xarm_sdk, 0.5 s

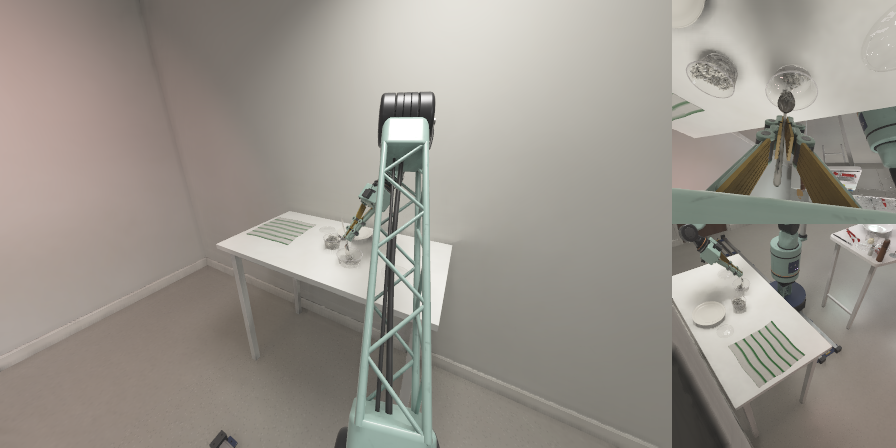R 405 -670 1046, 33 57 -75, -86 51 0, 6. Base. Camera 25 129 1474, 45 -80 -39, -87 -49 0
arm.set_servo_cartesian([405.0, -669.5, 1045.8, 179.9, 41.3, -120.4])
arm.set_gripper_position(27)
base.move(0.0, 0.0, 0.0)

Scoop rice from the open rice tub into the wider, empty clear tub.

arm.set_servo_cartesian([395.6, -686.1, 1053.0, 179.8, 55.4, -120.7])
arm.set_gripper_position(0)
base.move(0.1, 0.0, 0.0)
